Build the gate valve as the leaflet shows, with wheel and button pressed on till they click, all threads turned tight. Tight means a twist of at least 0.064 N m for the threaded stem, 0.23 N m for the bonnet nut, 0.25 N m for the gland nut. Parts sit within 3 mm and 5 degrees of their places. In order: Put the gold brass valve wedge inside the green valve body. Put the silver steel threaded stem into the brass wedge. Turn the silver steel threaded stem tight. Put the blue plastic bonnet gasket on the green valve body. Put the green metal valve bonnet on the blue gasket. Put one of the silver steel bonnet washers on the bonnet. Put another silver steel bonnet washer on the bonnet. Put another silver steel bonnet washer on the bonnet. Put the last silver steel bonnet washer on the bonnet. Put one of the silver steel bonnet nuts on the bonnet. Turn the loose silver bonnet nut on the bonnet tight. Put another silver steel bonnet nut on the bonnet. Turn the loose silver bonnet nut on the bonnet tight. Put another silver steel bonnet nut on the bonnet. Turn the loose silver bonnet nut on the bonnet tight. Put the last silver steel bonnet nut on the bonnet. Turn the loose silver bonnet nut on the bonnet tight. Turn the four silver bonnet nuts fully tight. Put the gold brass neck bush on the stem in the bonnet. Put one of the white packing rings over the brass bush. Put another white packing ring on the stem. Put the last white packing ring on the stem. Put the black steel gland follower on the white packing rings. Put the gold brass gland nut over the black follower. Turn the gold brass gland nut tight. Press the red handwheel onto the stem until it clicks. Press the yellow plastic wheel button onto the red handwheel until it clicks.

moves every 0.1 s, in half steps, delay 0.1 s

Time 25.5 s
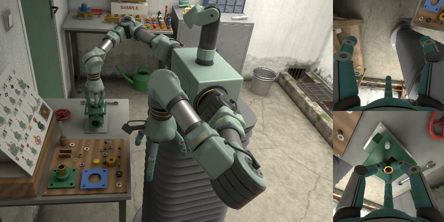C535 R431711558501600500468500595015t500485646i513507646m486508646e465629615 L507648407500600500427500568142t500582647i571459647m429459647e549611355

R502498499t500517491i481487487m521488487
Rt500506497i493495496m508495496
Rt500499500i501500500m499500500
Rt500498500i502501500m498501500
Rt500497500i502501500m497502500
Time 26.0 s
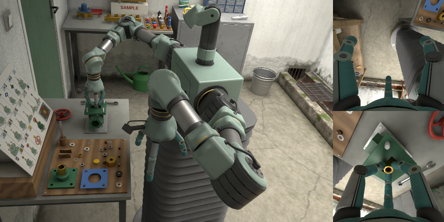C535 R431711558500600500468500595018t500483646i515508646m485508646e465629615 L508648407500600500427500568142t500582647i571459647m429459647e549611355

R503498501t500496500i503502500m497502500
Rt500494500i505503500m495503500
hold
Rm498502500
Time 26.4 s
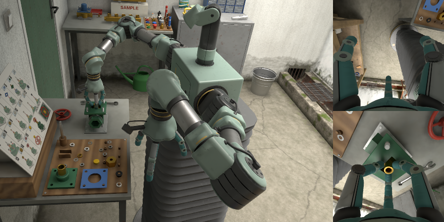C535 R430711558500600500468500595027t500478646i518510646m481511646e465629615 L507648407500600500427500568142t500582647i571459647m429459647e549611355

hold
R502492499e495490496
R502462499t500506498i492496497m507496497
R499432494t500502500i499499500m502499500
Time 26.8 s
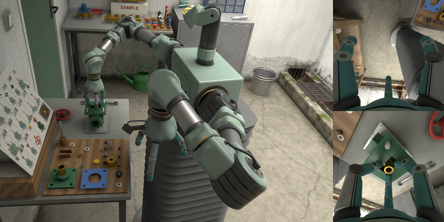C535 R431710558500600500468500595031t500476646i520511646m479512646e465627615 L507648407500600500427500568142t500582647i571459647m429459647e549611355

R482422469t500508497i490494496m510494496
R463432438t500498502i502502502m498501502
R443452411t500498501
R436468398
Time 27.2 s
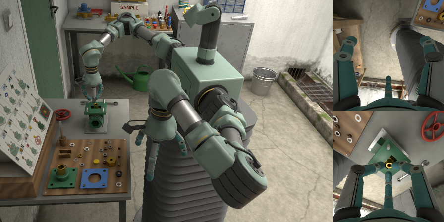C535 R428699554500600500468500595018t500482645i514508644m486508644e463623612 L508648407500600500427500568142t500582647i571459647m429459647e549611355

R433478393i503501501
R433480393
R433480393i501500500
R437480396
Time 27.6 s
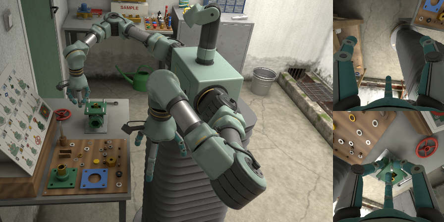C535 R414694532501600500468500595028t500478646i519511647m481511647e446619589 L507648406500600500427500568142t500582647i571459647m429459647e549611355

R440484403
R446492413
R461510439
R477526463499498503500
